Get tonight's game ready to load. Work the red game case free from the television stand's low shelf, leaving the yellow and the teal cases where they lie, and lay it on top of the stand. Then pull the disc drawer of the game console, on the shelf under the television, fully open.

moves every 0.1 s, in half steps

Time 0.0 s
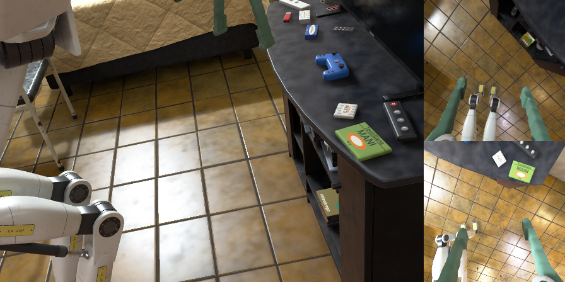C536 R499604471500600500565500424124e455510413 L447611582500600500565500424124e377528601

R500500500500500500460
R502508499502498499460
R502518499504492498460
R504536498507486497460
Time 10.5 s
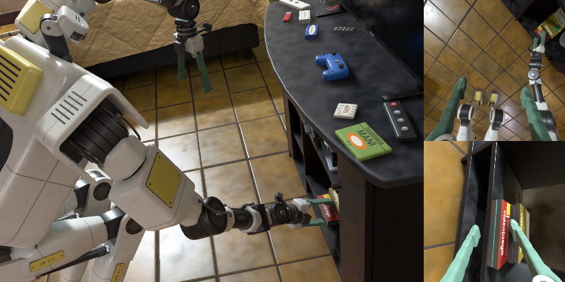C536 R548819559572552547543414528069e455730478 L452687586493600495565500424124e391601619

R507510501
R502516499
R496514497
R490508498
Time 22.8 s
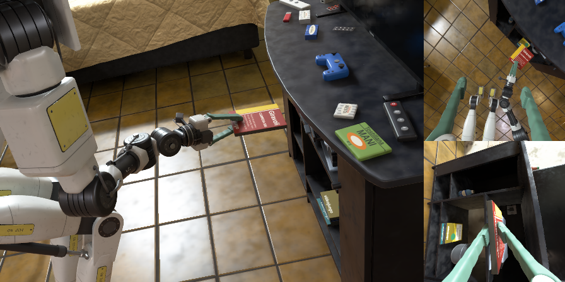C536 R484706559582521554518402512012e400671447 L447597581505600503565500424124e373518597

R468410549
R472406552501500497500
R476404552503500496500
R483404553
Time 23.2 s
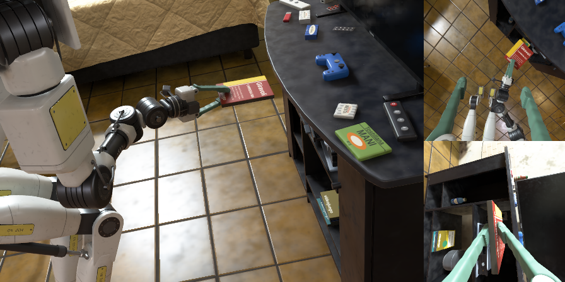C536 R479688569582520554516402511012e396671456 L447597581505600503565500424124e373518597

R490404552
R499412549e517494558
R513422545e540492554
R543452535e542492542
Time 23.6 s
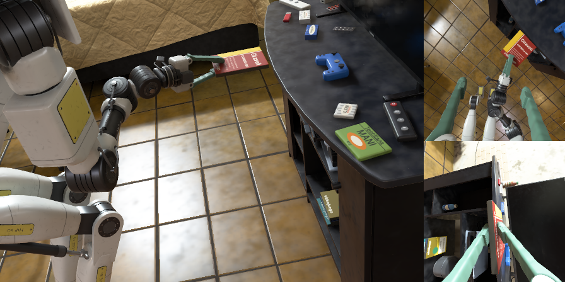C536 R478668580582519554516402510012e400670468 L446597581505600503565500424124e373518597

R572480525e546492527
R588498517
R596504514
R595508512500498500500
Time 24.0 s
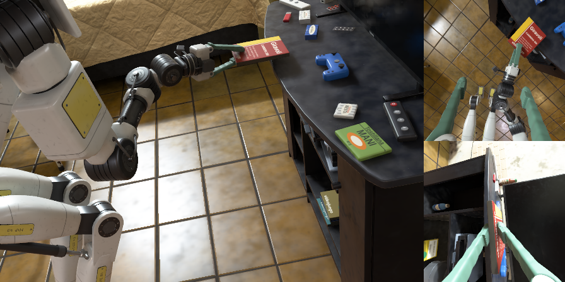C536 R494664585582518554515402510012e412668473 L447597582505600503565499424124e373518597

R588508511
R562518508
R530530503
R509532500
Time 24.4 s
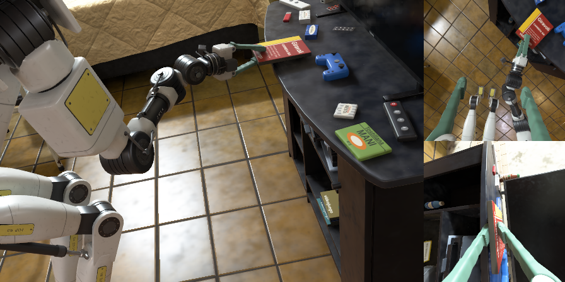C536 R510668587582519555515402510012e420666474 L447597581505600503565499424124e373518597

R502526499500500500540
R500514500500500500540
R499508498498500501540
R500500500498500501535
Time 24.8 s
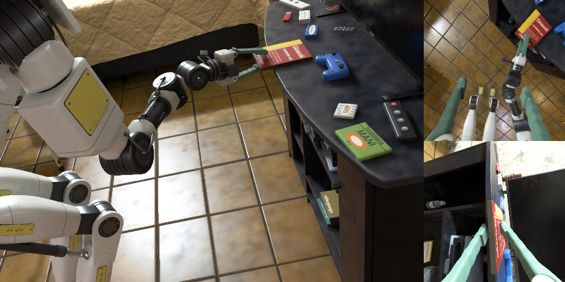C536 R511672587582518555515402510032e420666474 L447597581505600503565500424124e373518597

hold
hold
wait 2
R497500499
R486500498
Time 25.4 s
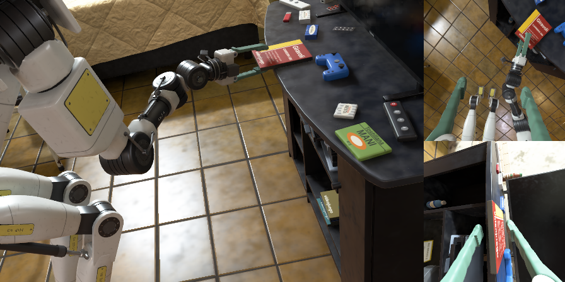C536 R510672587582519554516402511054e420666474 L447597581505600503565499424124e373518597

R471502496
R455502491
R446504489
R454518491
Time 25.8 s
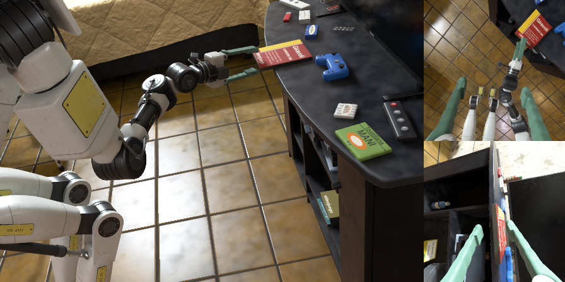C536 R503672585582519555516402511054e414668472 L447597581505600503565499424124e373518597

R471532494
R502532499
R530520503
R547508506
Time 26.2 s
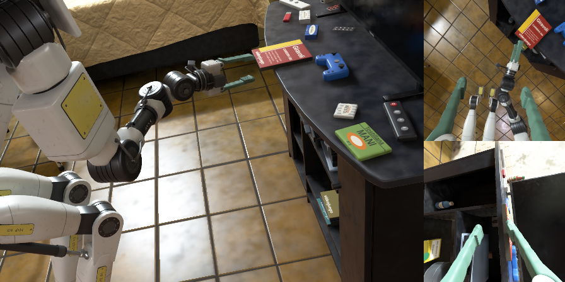C536 R500678585582519554515402511054e413668471 L447597581505600503565500424124e373518597

R553504508
R555502509
R554500507
R546498507
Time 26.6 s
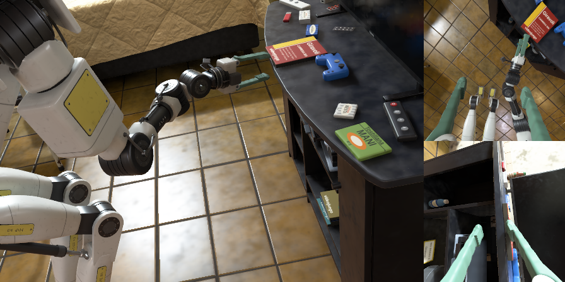C536 R513678586582518554515402511054e421666474 L447597581505600503565499424124e373518597

R536500505
R521500503
hold
hold
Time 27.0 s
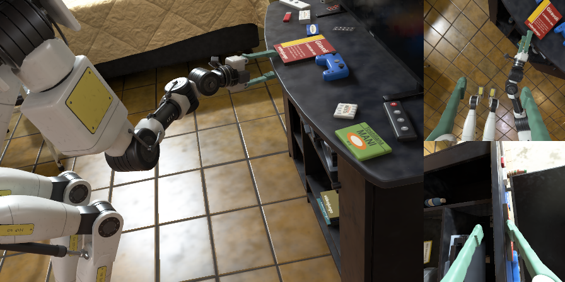C536 R518678587582519554515402511054e424665475 L447597581505600503565500424124e373518597

hold
R488500497
R471500496
R450500493
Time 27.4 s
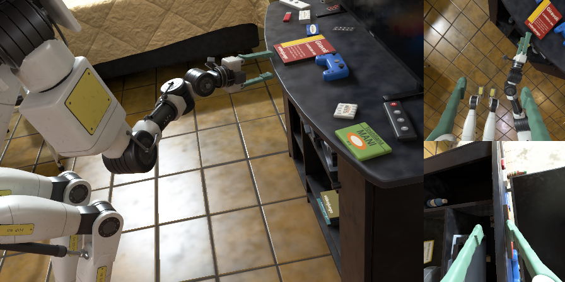C536 R513678586582519555516402511054e422665474 L447597581505600503565500424124e373518597

R439504489502500499474
R448518481502502499500
R467536474501506497500
R493556463501508497500
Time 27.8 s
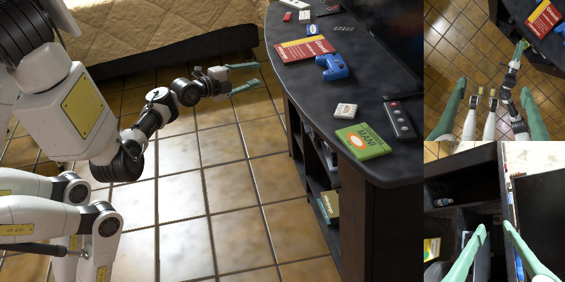C536 R504682583583518553515402510040e414668471 L447597581505600503565499424124e373518597

R514574455503508496500
R525580450503508496500
R527580451503510496500
R532578456501508497500
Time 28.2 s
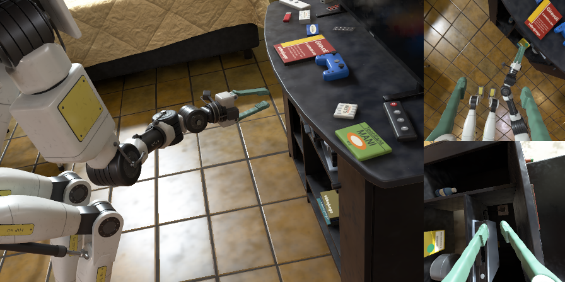C536 R508699572587515548513401507028e412669468 L447597581505600503565500424124e373518597

R537576462501506497500
R543570466
R546566471
R549562472
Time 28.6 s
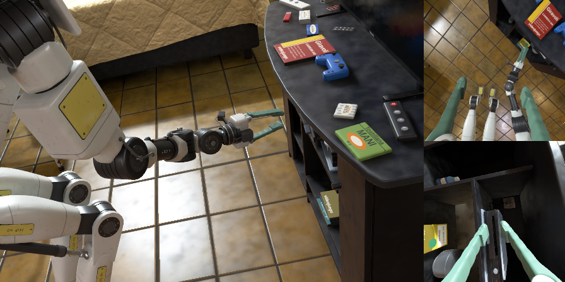C536 R519717564588513546511401506028e417667472 L447597581505600503565500424124e373518597

R546556476
R534542483
R524528490499502503500
R512514497
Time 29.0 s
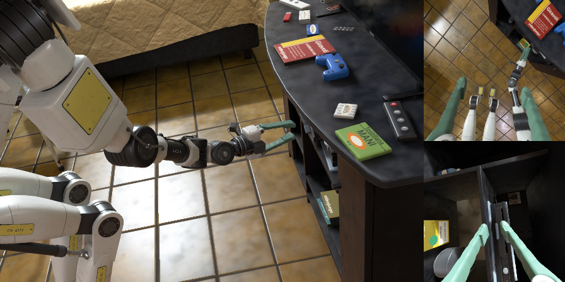C536 R526725560588513545512401506028e422664479 L447597581505600503565500424124e373518597

hold
hold
hold
R511502499
R521502498
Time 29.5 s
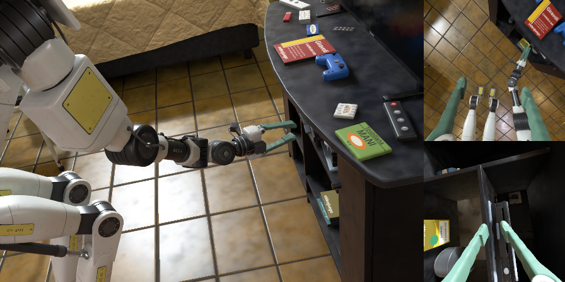C536 R526725560588514545512401506028e423663480 L447597581505600503565500424124e373518597

R527500500
R529500499498500501492
R527500500
R522500500
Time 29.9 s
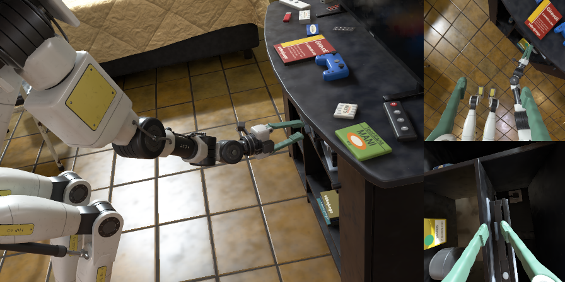C536 R533725560588514545512401507025e428661483 L447597581505600503565500424124e373518597

R519502502
R519500502
hold
hold
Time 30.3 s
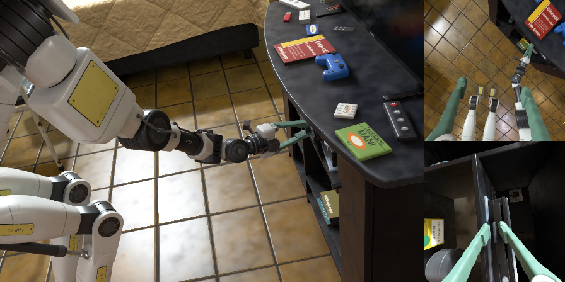C536 R536725560588514545512401507020e431659487 L447597581505600503565500424124e373518597

R499502498
R502502499500500500480
hold
hold
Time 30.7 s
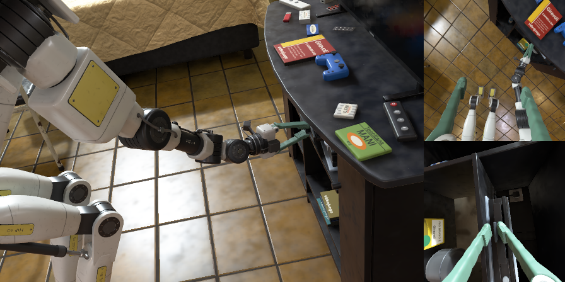C536 R536725560588514545512401507014e431658487 L447597581505600503565500424124e373518597

hold
R497502499
hold
hold
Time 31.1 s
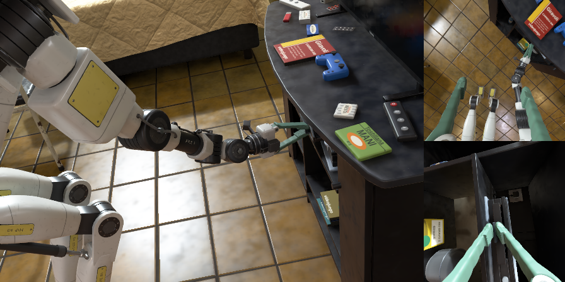C536 R536725560588514545512401506005e431659487 L447597581505600503565499424124e373518597

hold
R497502499
R488502499
R474502497
R456502497
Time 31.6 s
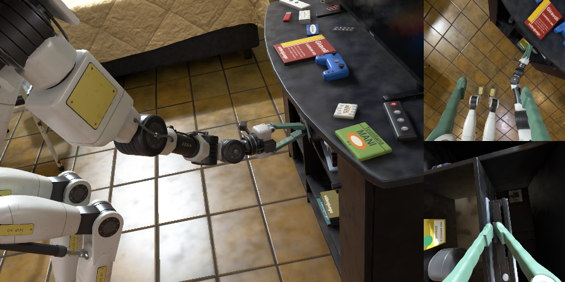C536 R532725560588514545512401506005e429660484 L447597581505600503565499424124e373518597

R443502497
R437502497
R437502497
R437502497
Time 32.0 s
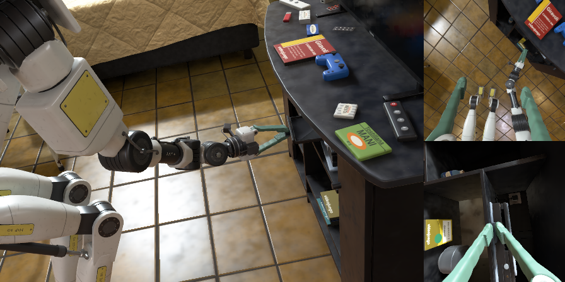C536 R519725560588514545512401506005e419666477 L447597581505600503565499424124e373518597

R441502497
R453502499
R466502499
R473502500
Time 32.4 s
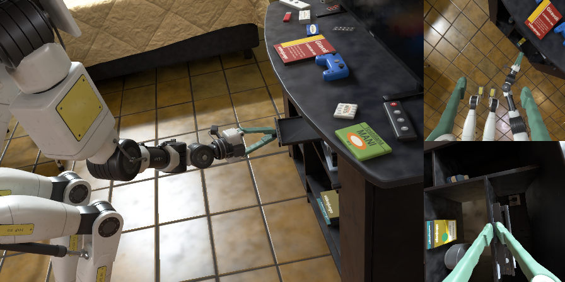C536 R509725560588514545512401506005e412668473 L447597581505600503565499424124e373518597

R478502500
R487502500
hold
hold
R491502500500500500534
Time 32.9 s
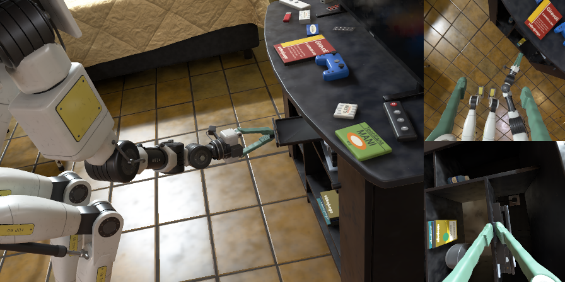C536 R508725559588514545512401506005e411668472 L447597581505600503565500424124e373518597

R493502499
hold
R494500501498500501540
R487498502497500504540
